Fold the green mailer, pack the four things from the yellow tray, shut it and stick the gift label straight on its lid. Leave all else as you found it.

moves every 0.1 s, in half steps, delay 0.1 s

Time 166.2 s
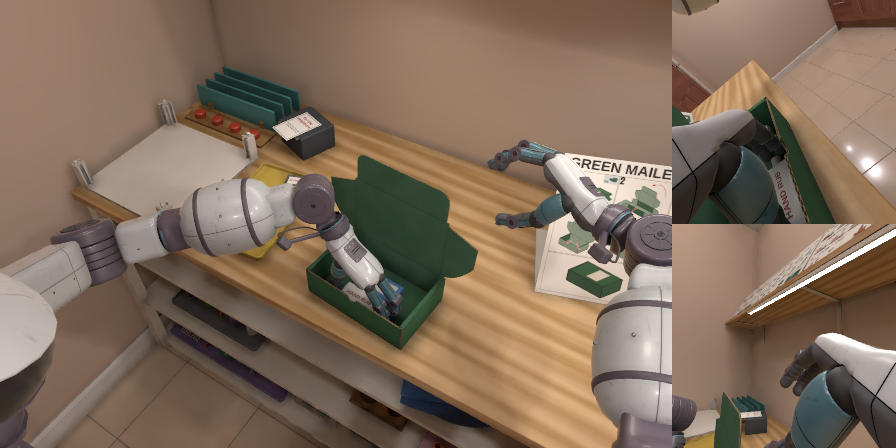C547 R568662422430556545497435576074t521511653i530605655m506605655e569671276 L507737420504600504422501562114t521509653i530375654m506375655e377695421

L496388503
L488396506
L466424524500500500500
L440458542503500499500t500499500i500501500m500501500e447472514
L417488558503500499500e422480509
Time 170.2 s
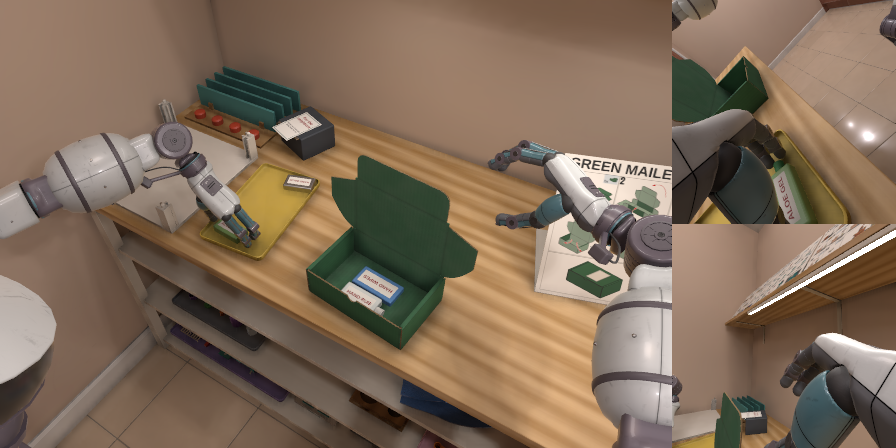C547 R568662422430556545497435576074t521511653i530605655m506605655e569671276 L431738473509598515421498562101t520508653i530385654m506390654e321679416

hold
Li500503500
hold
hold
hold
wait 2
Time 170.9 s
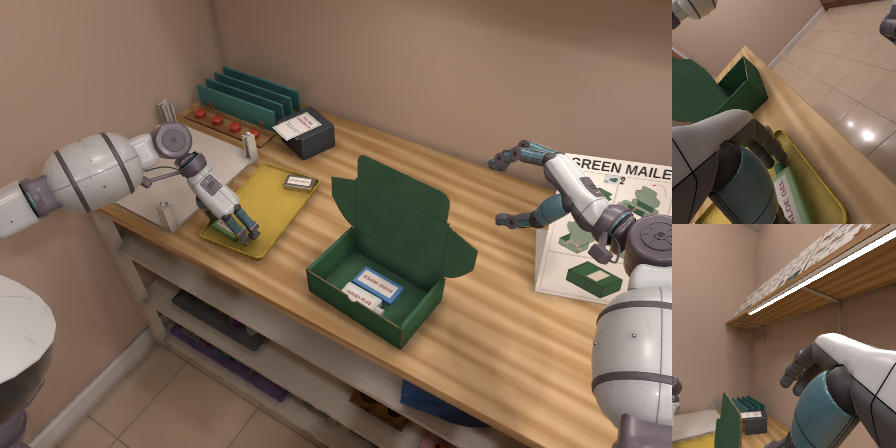C547 R568662422430556545497435576074t521511653i530605655m506605655e569671276 L430738473509598516421497561097t520507653i530391655m506389654e320679416

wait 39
L502474501
L503438499
L504406500t501494501i500502500m500502500
L510400494t500496500
L532416480t500505499i500500499m500501500
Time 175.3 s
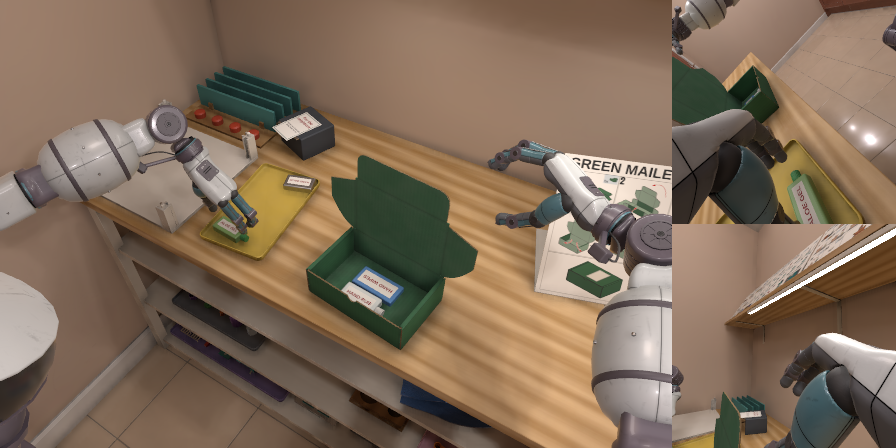C547 R568662422430556545497435576074t521511653i530605655m506605655e569671276 L432722473510598514421499562086t521498655i530393655m506390654e320674418

L558448466t500503499i500499500m500502500e527492517
L583476456t500499499e544506519
L597490451t500492499e556516518
L603496443t500501500i500502500e563524517
L601498442t500496501i500505500m500503500e566522516
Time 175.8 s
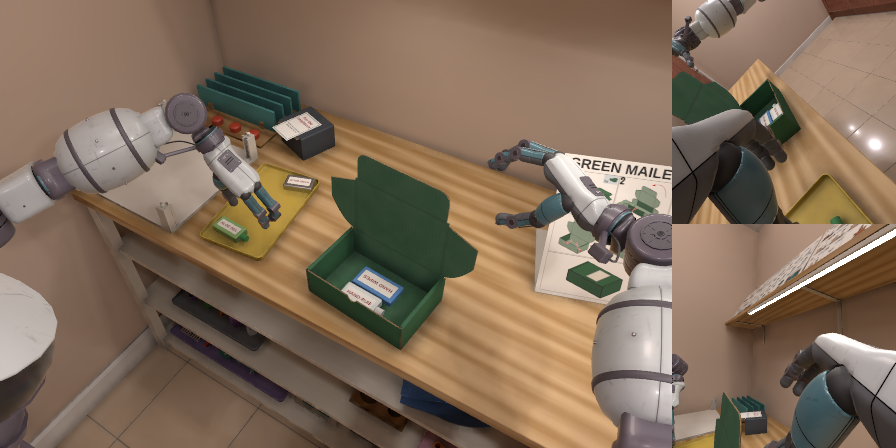C547 R568662422430556545497435576074t521511653i530605655m506605655e569671276 L452715462510599514421499562084t521497653i530392655m506392654e331676422

L601496442t500497500i500499500m499500500e570522516
L602494445t500498499i500498500m500499500e575520516
L603498443500502500500t500499499e578520513
L605496444i500501500m501500500e581518512
L603496443t500494501i500504500m500502500e582516508
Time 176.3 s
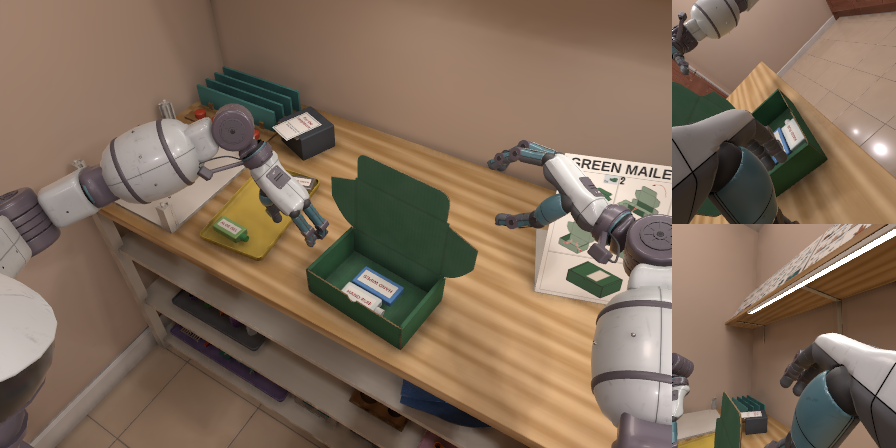C547 R568662422430556545497435576074t521511653i530605655m506605655e569671276 L481713445510599514422499562081t521494653i530393655m506392654e351681426

L603498443t500498500i500499500m499500500e584516505
L602496445i500498500m500499500e587512504
L602498445m500499500e589512500
L599502445e588512498
L592510451499502497500e580510494
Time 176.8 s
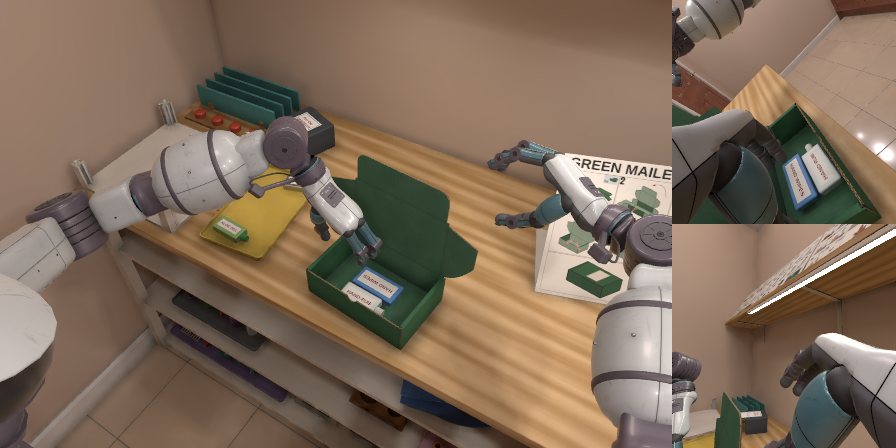C547 R568662422430556545497435576074t521511653i530605655m506605655e569671276 L504713433510599514422499563080t522492653i530392655m506392654e374684426

L567542470
L543572494
L521590508
L511586514
L507568512
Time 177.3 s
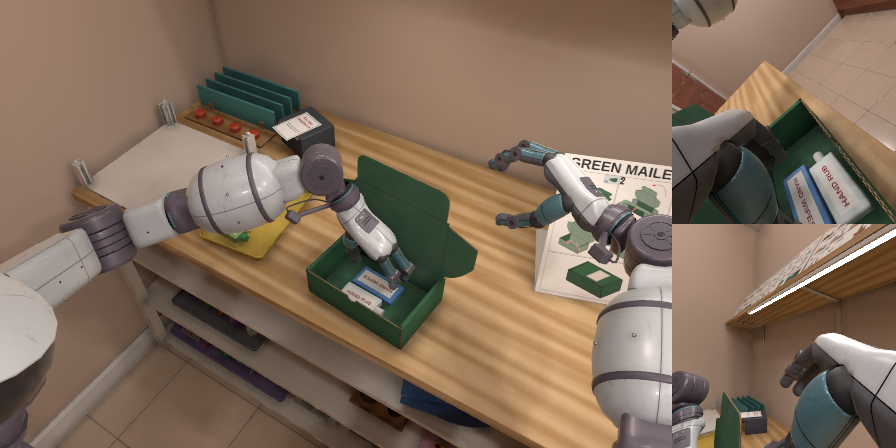C547 R568662422430556545497435576074t521511653i530605655m506605655e569671276 L515729430510599513423500563080t522492653i530392655m506392654e383691423

L505548507
L503522504
L499510502
hold
hold
hold
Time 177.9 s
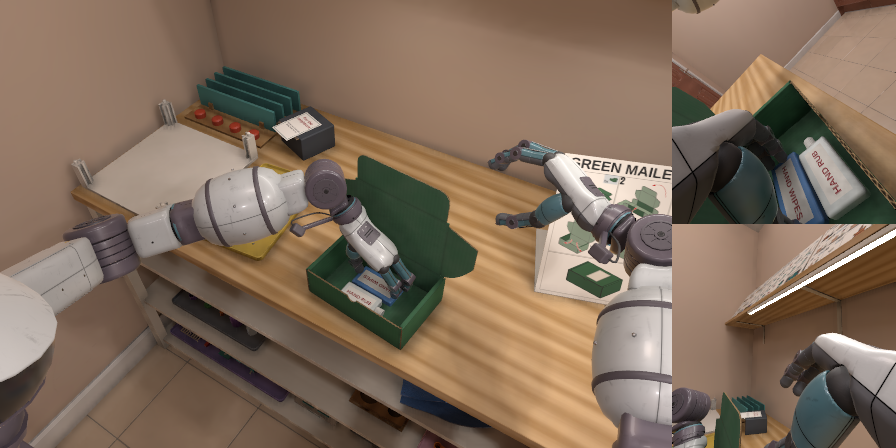C547 R568662422430556545497435576074t521511653i530605655m506605655e569671276 L516736431511598513423500563080t522492653i530392655m506392654e384694421

hold
L497478496t500503500i500497500m500497500
L495456493t500501500i500498500m500498500
L493440492t500504500i500495500m500495500
L492444489t500502500i500499500m500499500
L494444490t500505500i500496500m500496500e496474513
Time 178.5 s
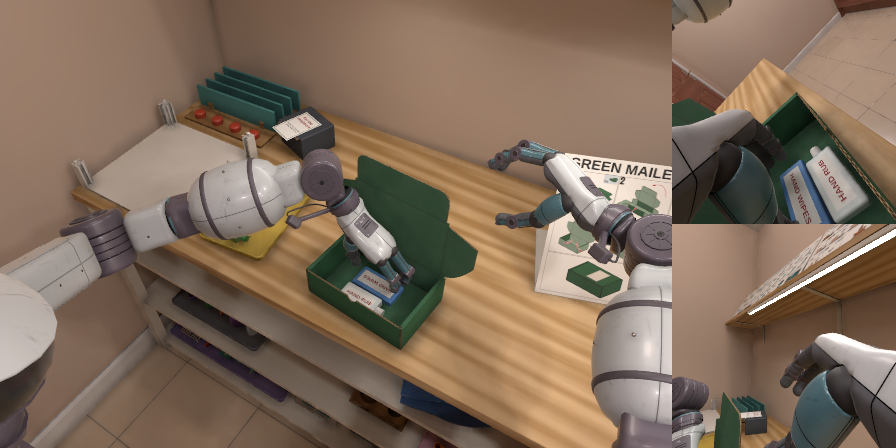C547 R568662422430556545497435576074t521511653i530605655m506605655e569671276 L514726429511598514422500563087t521496653i530388655m506388654e382691423

L493446492t500502500i500499500m500499500
L483450499t500504500i500496500m500495500
L468460507t500502500i500499500m500498500
L443474526t500505500i500496500m500495500
L420490542t500502500i500498500m500499500
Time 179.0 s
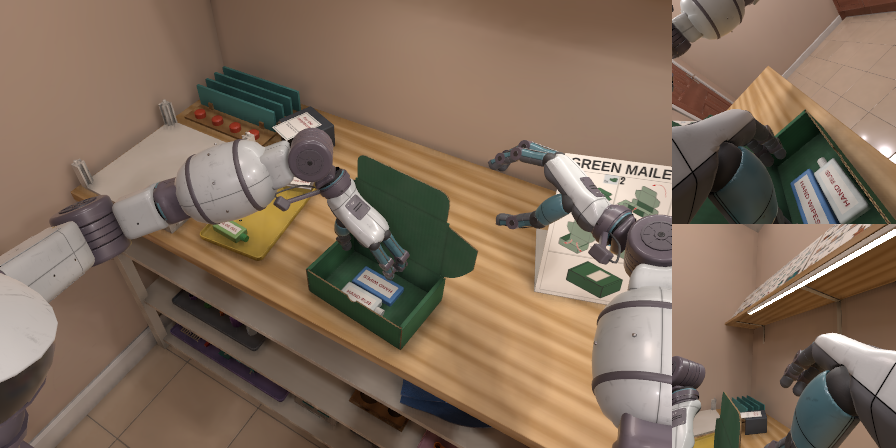C547 R568662422430556545497435576074t521511653i530605655m506605655e568671276 L508714430511598514423500563097t521501653i530384655m506383655e377686426

L403500554500498500500t500503500i500497500m500497500
L401502555e412486502
L402502553i500498500e415484502
L403500554499500502500t500501500m500499500e419482497
L403504554m500499500e421484493
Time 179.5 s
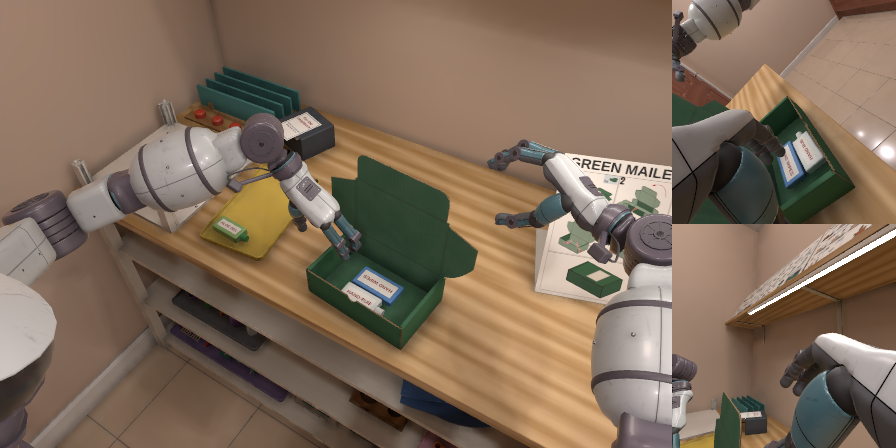C547 R568663422431556545497435576074t521511653i530605655m506605655e569671276 L483715444511598514422500563103t521504653i530380655m506381655e355683426

L403502555t500501500i500499500m500499500
L402504553m500499500
L402500553m500499500
L402502553m500499500
L403502554499498502500t500501500i500499500m500499500
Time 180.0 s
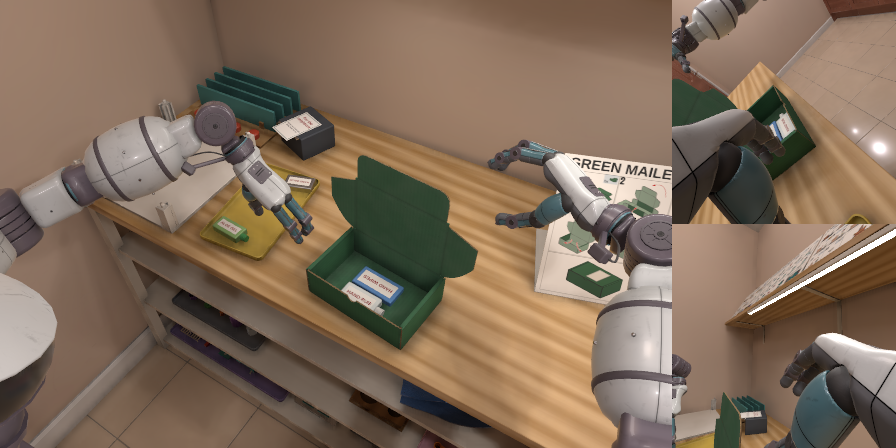C547 R568662422431556545497435576074t521511653i530605655m506605655e569671276 L458715458511598514422500563105t521505653i530379655m506379655e336678423

L403502555m500499500e435470487
L403500555m500499500
L402502553m500499500
L408504549
L442500532502498501500
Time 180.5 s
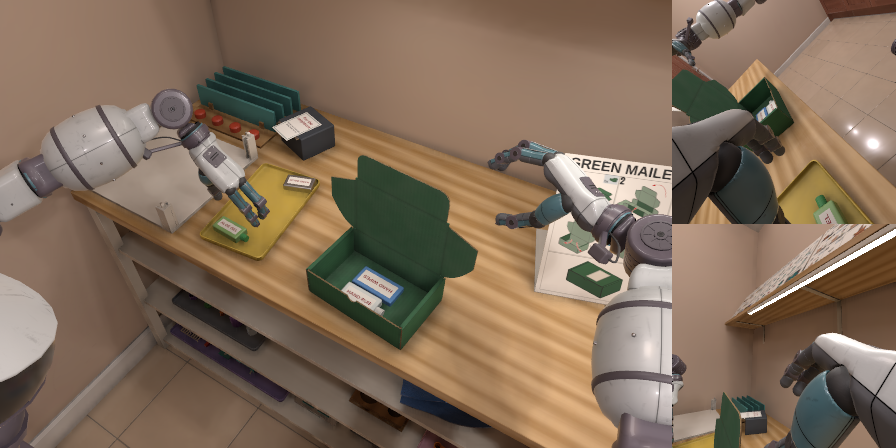C547 R568662422431556545497435576074t521511653i530605655m506605655e569671276 L434715471511599513422500562107t521506653i530378655m506378655e321672419

L479500512
L500500500
hold
L502506501
L498536504
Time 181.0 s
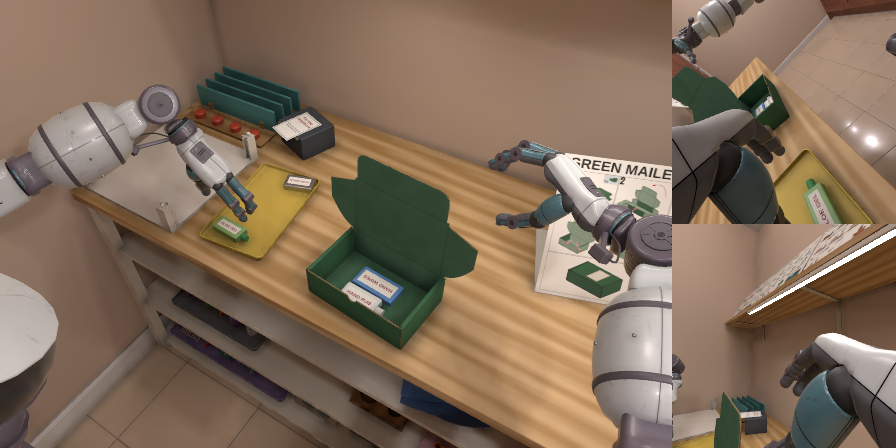C547 R568662422430556545497435576074t521511653i530605655m506605655e569671276 L431716473510598514421499561107t521506653i530378655m506378655e319672418

L496568505
L495582506
L497578507e503520493
L498562504
L500546500
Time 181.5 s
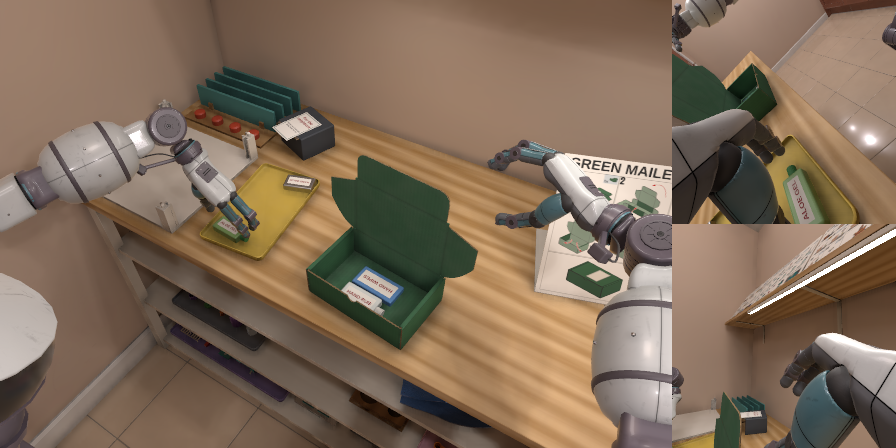C547 R568662422431556545497435576074t521511653i530605655m506605655e569671276 L430734474510599514421499561107t521506653i530378655m506378655e320677417

L508524493
L517508488
L521500484
L521502484
L511512492
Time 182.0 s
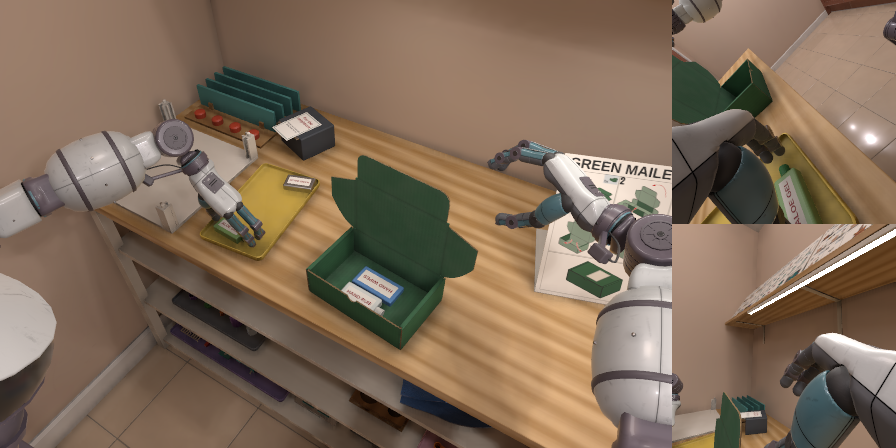C547 R568662422430556545497435576074t521511653i530605655m506605655e568671276 L433736472510598514421499561108t521506653i530378655m506378655e322679416

L500520500
L495518502
Lt501499501
hold
Lt500498500i500501500m500502500
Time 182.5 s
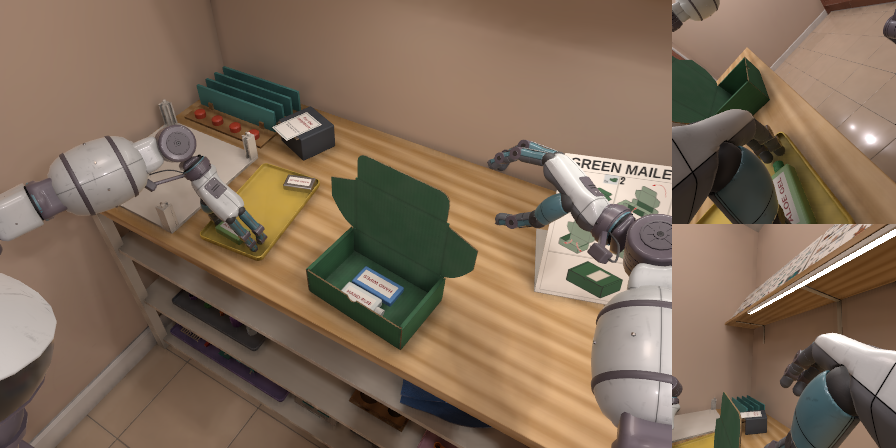C547 R568662422430556545497435576074t521511653i530605655m506605655e568671276 L433739471510598514421499561108t521507654i530378655m506378655e322680416

Lt500494500i500505500m500505500
Lt500502500i500508500m500508500
Li500510500m500510500
Lt500500499i500499500m500499500
Lt500492501i500499501m500497500
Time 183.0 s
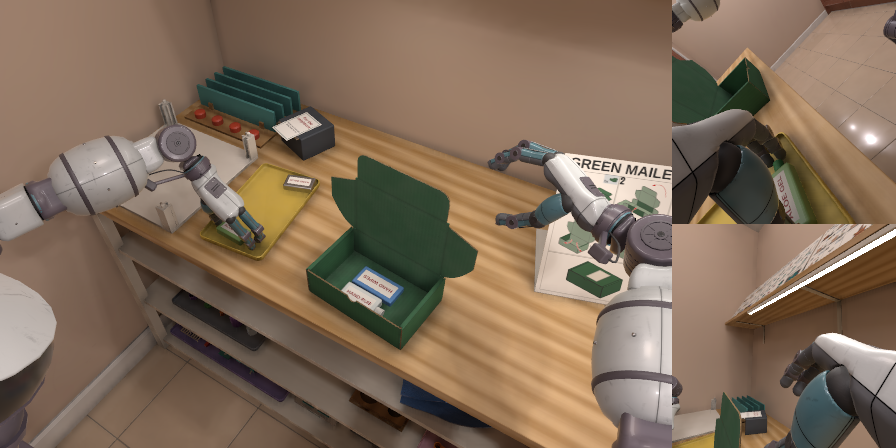C547 R568662422430556545497435576074t521511653i530605655m506605655e568671276 L433739471510598514421499561099t522507654i530386655m506387655e322680416

Lt500488501i500502501m500499500
Lt500485501i499508501m500504500
hold
Li500509500m500503500
Lt500491500i500510500m500504499
